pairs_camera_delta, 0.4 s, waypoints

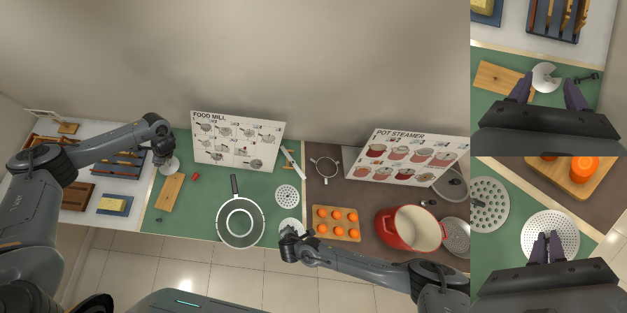R 269 347 853, 35 6 93, 62 73 -28, 11. L -348 5 843, -43 24 87, 11 -94 31, 62. Base. Camera 943, 0 -36 -93

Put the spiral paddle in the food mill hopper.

R: position x=-24 y=-41 z=-95 rotation rx=-2.0 ry=-6.1 rz=-11.9 grip=-11 | L: position x=+0 y=+0 z=+0 rotation rx=+0.0 ry=+0.1 rz=+0.1 | base forward=+0 left=+0 turn_left=+0.0
